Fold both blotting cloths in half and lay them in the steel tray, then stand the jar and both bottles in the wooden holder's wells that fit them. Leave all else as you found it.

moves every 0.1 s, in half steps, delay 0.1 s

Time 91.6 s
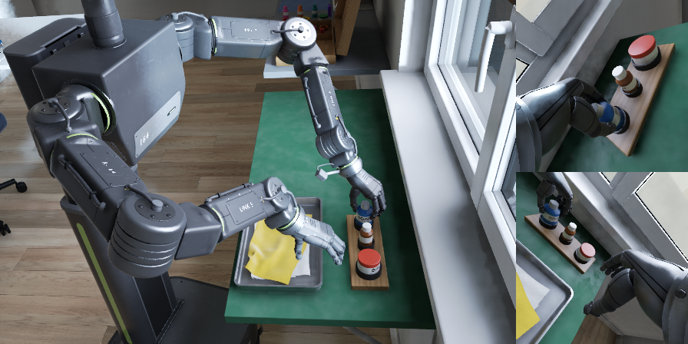C537 R518692426500600500600500500065t512500604i518578606m504578606r489579602l477580590e452616371 L552709475500600500418500558034t513486605i518440606m503439606r490446602l477444592e515622548

Lt500501500i500498500m500498500r500497500l500497500
Lt500502500i500498500m500497500r500497500l500497500
Lt500505500i500493500m500494500r500492500l500492500
Lt500508499i500489499m500491499r500487500l500483500
Lt500505499
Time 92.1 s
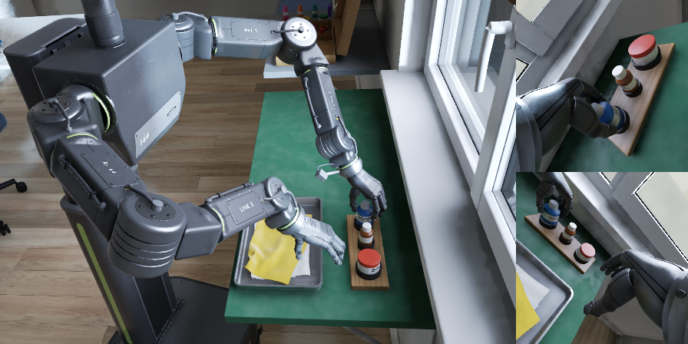C537 R518692426500600500600500500065t512500604i518578606m504578606r489579602l477580590e452616371 L552710475500600500418500558042t513490605i518435606m503434606r490441602l476439592e515622548

Lt500502500i500496500m500496500r500490500
hold
hold
hold
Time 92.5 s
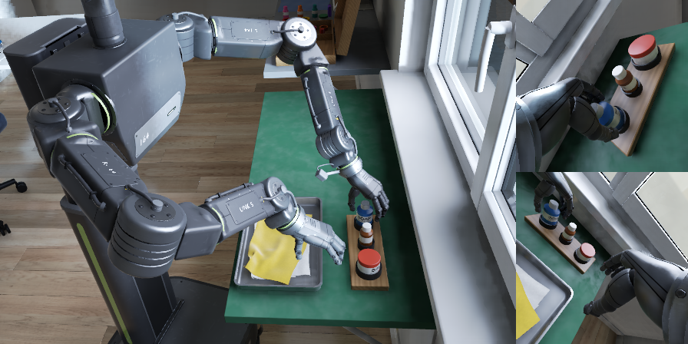C537 R518692426500600500600500500065t512500604i518578606m504578606r489579602l477580590e452616371 L552710475500600500418500558055t513495604i518427606m503427605r490428602l477426592e515622548

hold
L498472501
L496442502t500501500i500499500m500498500r500498500l500498499
L491408504e502440525
L480388509t500503500i500497500m500496500r500497500l500496499e497428538
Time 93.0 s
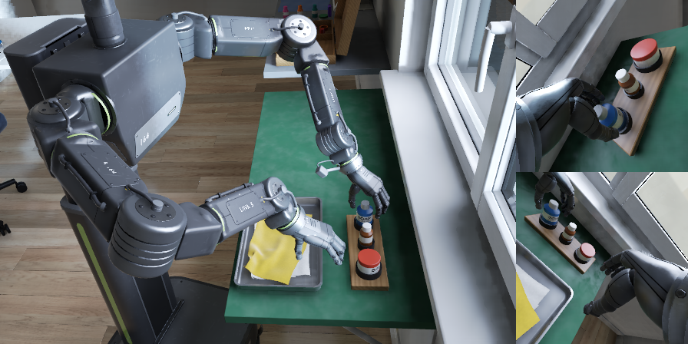C537 R518692426500600500600500500065t512500604i518578606m504578606r489579602l477580590e452616371 L552705475500600500418500558055t513495605i518427606m503427605r490426602l477426592e515620549

L455384517t500507500i500493500m500493500r500494500l500492497e490428548
L430392525t500503500i500497500m500497500r500497500l500495498
L408414535t500507500i500494500m500494500r500493500l500493497
L401440538499502503500t500504500m500496500r500496500l500496498
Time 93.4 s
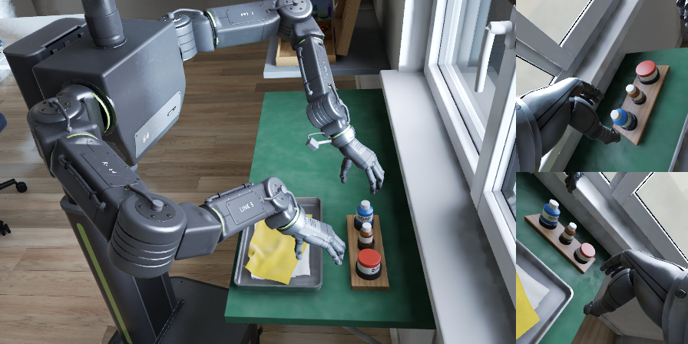C537 R518692426500600500600500500065t512500604i518578606m504578606r489579602l477580590e452616371 L546686477501600500418501558066t513500605i518421606m503421605r490421602l477420590e513608558

L423486529t500508499i500493499m500491500r500491500l499493497
L455524517t500507498i500493498m500492499l499495497
L481534506m500495500r500495499
Lm500498500l500498499
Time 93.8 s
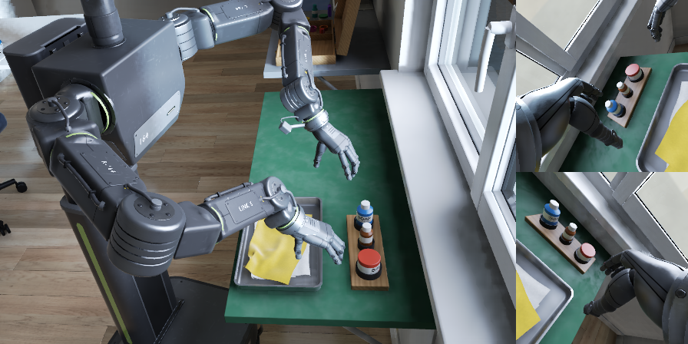C537 R517692426500600500600500500065t512500604i518578606m504578606r489579602l477580590e452616371 L532681483500600499419501558081t512508604i518413605m503412605r490412603l476414587e509607567

Lr500499500
hold
hold
hold
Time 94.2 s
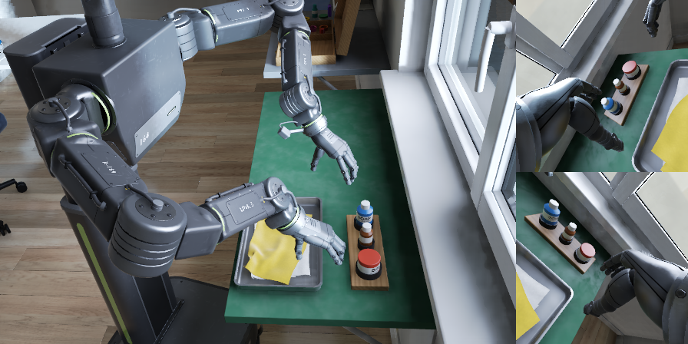C537 R518692426500600500600500500065t512500604i518578606m504578606r489579602l477580590e452616371 L532683483500600499419500558081t512511603i518411604m503410605r489410602l476412586e509608566

hold
hold
hold
hold
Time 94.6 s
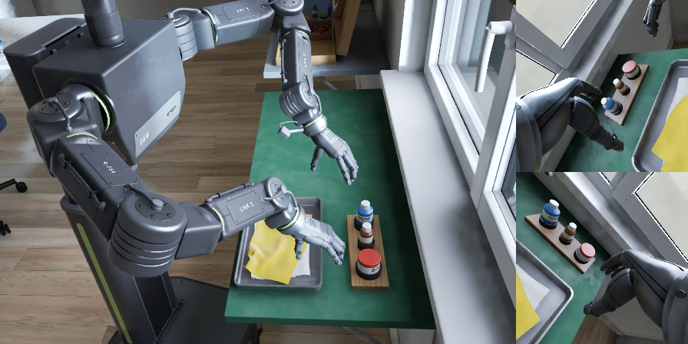C537 R518692426500600500600500500065t512500604i518578606m504578606r489579602l477580590e452616371 L532683483500600499419500558081t512511603i518411604m503410605r489410602l476412586e509608566

hold
hold
hold
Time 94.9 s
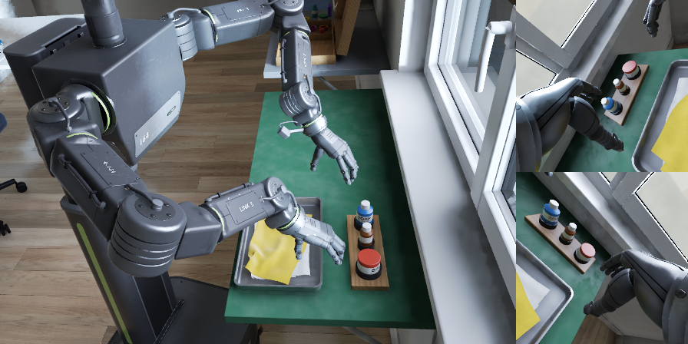C537 R518692426500600500600500500065t512500604i518578606m504578606r489579602l477580590e452616371 L532683483500600499419500558081t512511603i518411604m503410605r489410602l476412586e509608566

hold
hold
hold
hold
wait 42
done
